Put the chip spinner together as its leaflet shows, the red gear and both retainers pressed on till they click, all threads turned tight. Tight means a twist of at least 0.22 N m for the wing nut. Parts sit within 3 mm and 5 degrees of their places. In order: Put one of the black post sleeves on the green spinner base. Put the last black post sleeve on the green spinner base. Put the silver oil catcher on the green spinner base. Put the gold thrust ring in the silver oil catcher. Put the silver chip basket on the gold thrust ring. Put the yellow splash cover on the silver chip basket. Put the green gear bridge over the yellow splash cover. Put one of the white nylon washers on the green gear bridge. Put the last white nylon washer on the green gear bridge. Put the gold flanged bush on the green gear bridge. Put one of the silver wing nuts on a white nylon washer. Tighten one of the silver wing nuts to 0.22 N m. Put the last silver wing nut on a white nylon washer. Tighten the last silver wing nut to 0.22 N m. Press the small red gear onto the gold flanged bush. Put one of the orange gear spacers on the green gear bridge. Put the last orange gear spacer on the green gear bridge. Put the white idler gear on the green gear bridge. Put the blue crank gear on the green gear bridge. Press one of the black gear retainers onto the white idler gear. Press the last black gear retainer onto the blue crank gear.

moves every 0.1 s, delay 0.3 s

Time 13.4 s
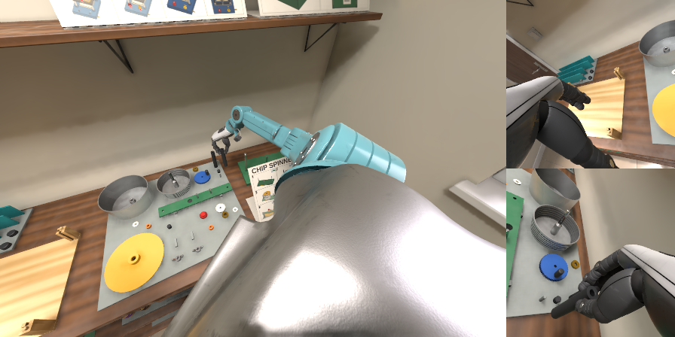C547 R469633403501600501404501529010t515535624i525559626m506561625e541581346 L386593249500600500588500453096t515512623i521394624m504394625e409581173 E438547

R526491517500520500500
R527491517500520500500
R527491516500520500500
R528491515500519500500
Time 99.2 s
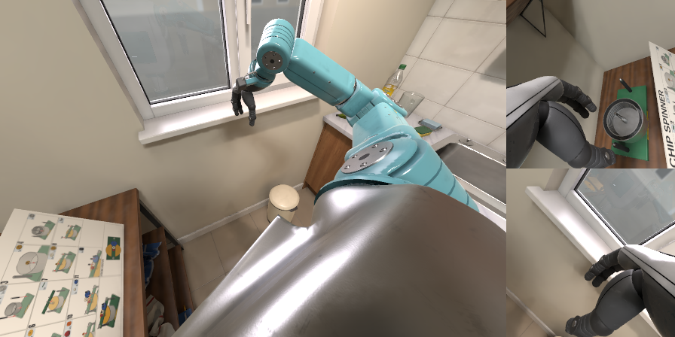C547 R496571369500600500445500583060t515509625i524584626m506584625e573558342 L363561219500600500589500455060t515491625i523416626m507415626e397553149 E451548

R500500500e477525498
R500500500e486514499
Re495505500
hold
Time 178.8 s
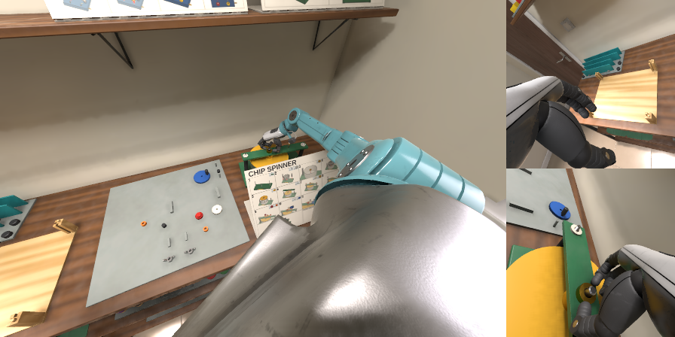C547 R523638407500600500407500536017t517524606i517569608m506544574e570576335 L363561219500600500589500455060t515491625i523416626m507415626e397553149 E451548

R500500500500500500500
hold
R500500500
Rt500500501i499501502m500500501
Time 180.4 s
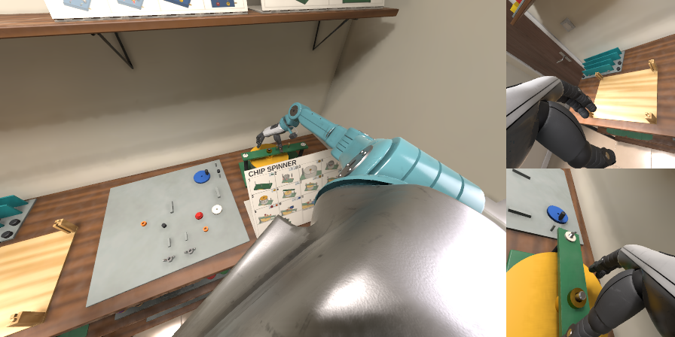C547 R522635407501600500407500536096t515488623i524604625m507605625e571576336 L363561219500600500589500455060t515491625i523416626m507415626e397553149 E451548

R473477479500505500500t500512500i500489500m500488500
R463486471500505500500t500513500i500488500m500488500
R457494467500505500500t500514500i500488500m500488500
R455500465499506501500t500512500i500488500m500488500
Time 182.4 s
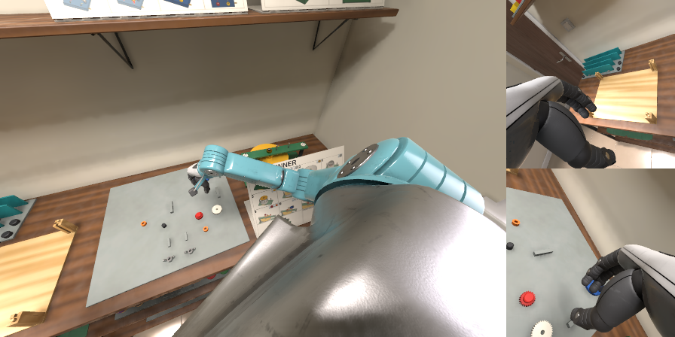C547 R452629338500600500427500568035t515522624i524571625m506572626e538602319 L363561219500600500589500455060t515491625i523416626m507415626e397553149 E451548

R472503450500506500500
R473508451500506500500e467505471
R474515453500506500500
R477526459500505500500
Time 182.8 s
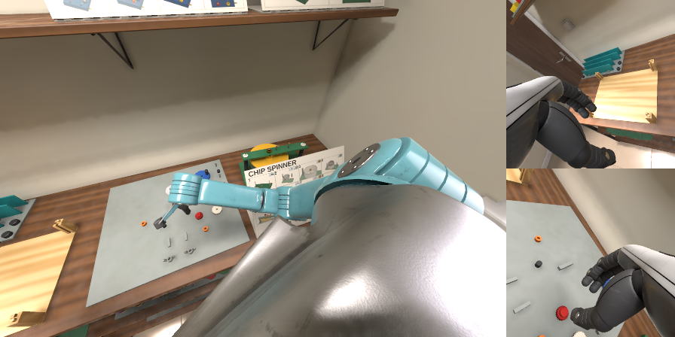C547 R440630318500600500433500574035t515522624i524571625m506572626e523607306 L363561219500600500589500455060t515491625i523416626m507415626e397553149 E451548

R480536466499505500500
R485543476499505500500e490501480
R490544485500505501500e492498493
R494539492e494496502
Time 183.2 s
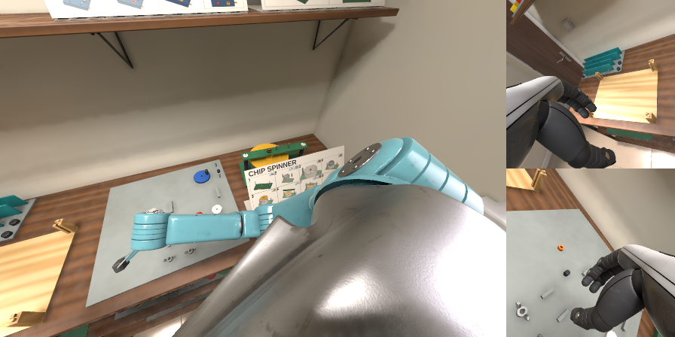C547 R430638299500600500439500579035t516522624i524571625m506572626e513608294 L363560219500600500589500455060t515491625i523416626m507415626e397553149 E451548

R496530495e494496505
R497518498e496497504
Re498499502
R500501500500501500500
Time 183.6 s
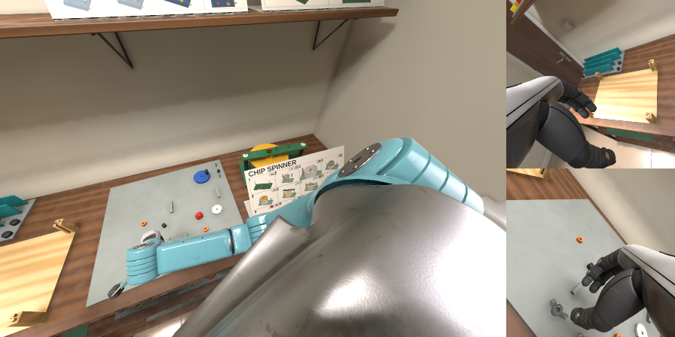C547 R425655293500600501444500583035t516522624i524571625m506572626e510607293 L363561219500600500589500455060t515491625i523416626m507415626e397553149 E451548

hold
R500500500
R501503500
R502512500499500500500
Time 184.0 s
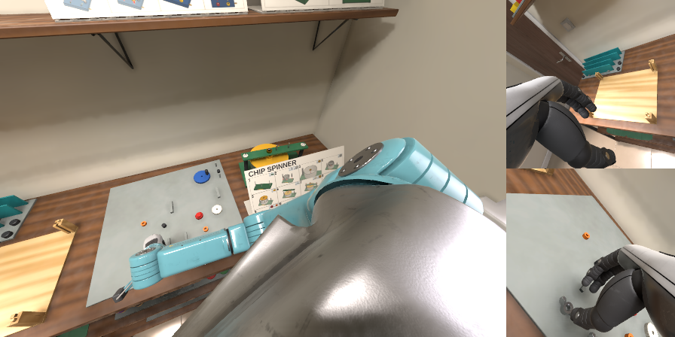C547 R425658293500600500444500583035t516522624i524571625m506572626e510606293 L363561219500600500589500455060t515491625i523416626m507415626e397553149 E451548

R503520500
R502522500
R500519499e498499503
R500515499e496497506
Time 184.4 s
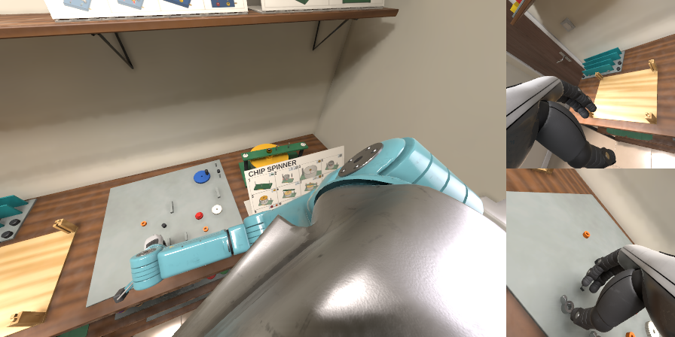C547 R425661293500600500444500583035t516522624i524571625m506572626e510607292 L363561219500600500589500455060t515491625i523416626m507415626e397553149 E451548

R500511501e497497505
R500508500
R500505500
hold
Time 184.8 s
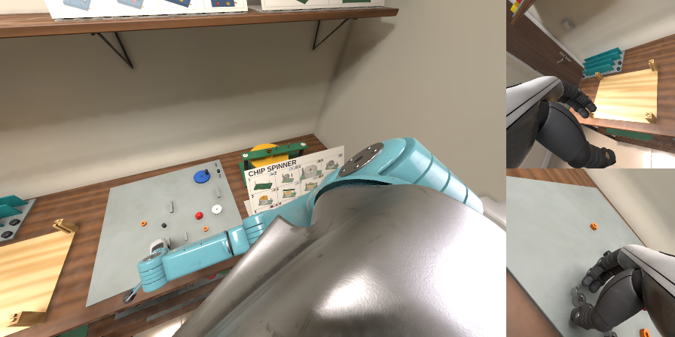C547 R426668293500600500444500583035t515522624i524571625m506572626e509606293 L363561219500600500589500455060t515491625i523416626m507415626e397553149 E451548

R500501500
Rt500503500i500497500m500495499
Rt500504500i500496500m500494500
Rt500504500i500496500
Rt500504500i500496500m500495500
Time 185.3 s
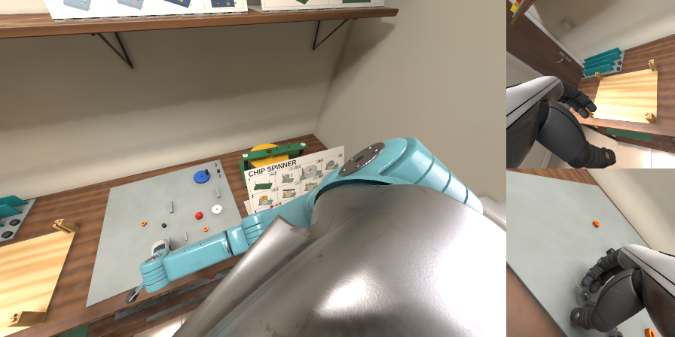C547 R426670293500600500444500583034t516522624i524571625m506571625e509606293 L363561219500600500589500455060t515491625i523416626m507415626e397553149 E451548

Rt500504500i500496500m500495500
Rt499504500i500496500m500495500
Rt500504500i500496500m500495500
Rt500505500i500496500m500495500
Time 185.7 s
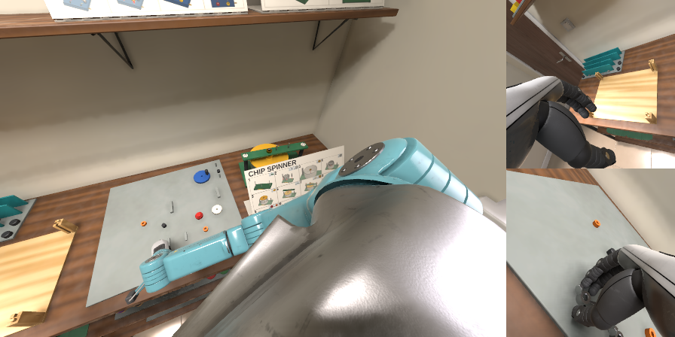C547 R426670293500600500444500583024t516526624i524566625m506565625e509606293 L363561219500600500589500455060t515491625i523416626m507415626e397553149 E451548

Ri500496500m500495500
Rt500505500i500495500m500495500
Rt500505500i500495500m500495500
Rt500501500i500495500m500500499
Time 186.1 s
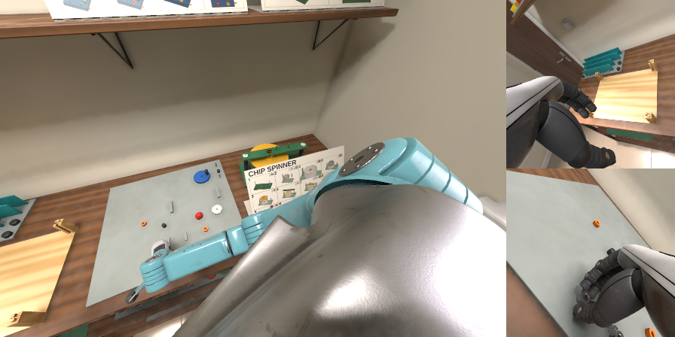C547 R426670293500600499444501583016t515530625i524561625m506559625e509606293 L363561219500600500589500455060t515491625i523416626m507415626e397553149 E451548

Rt500504499i500499500m500498499
Rt500510497i499498499m500496498
Rt501515495i499496497m499493497
Rt501517495i498494498m499493497
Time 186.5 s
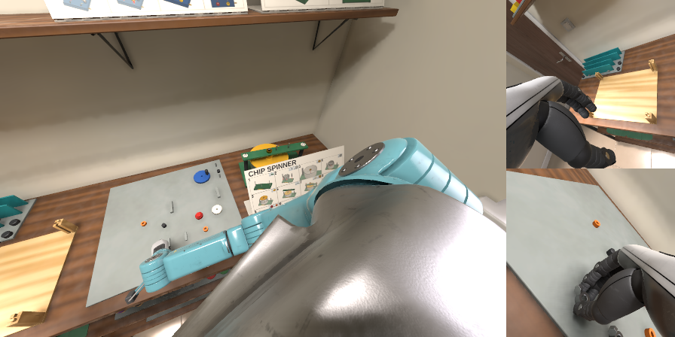C547 R426670293500600499444500583012t515531625i524557626m507556626e509606293 L363561219500600500589500455060t515491625i523416626m507415626e397553149 E451548

Ri499493497m499492496
Rm500492497
Rt501514496
Ri498493498
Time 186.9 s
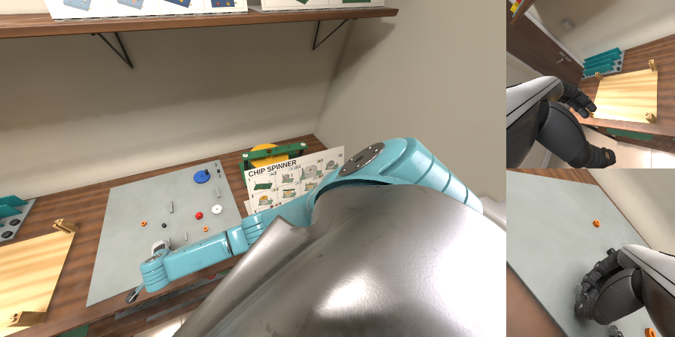C547 R426670293500600499444500583009t516533624i524558625m506556625e509606293 L363561219500600500589500455060t515491625i523416626m507415626e397553149 E451548

hold
hold
R500491500
R500478500
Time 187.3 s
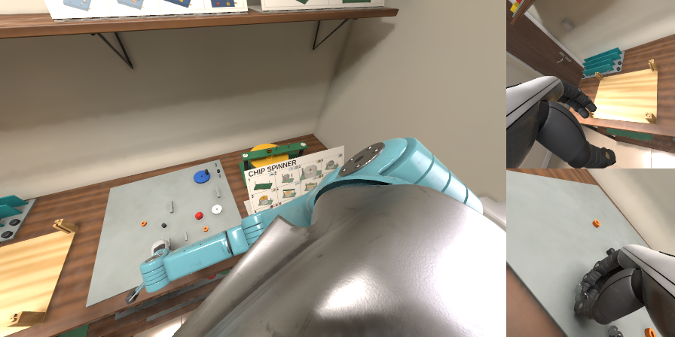C547 R426670293500600500444500583009t516533624i524558625m507555625e509606293 L363561219500600500589500455060t515491625i523416626m507415626e397553149 E451548

R499463500500501501500
R500453500500503500500
R500447500500503500500e494495509
R499444499500503500500e490492509
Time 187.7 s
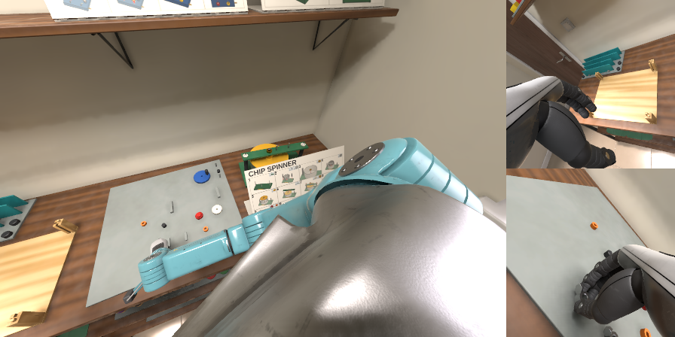C547 R426664293500600500445500583009t516533625i524558625m507555626e510606295 L363561219500600500589500455060t515491625i523416626m507415626e397553149 E451548

R499442500500503499500
R500442501500503499500
R502444507500503499500
R504446516500503500500
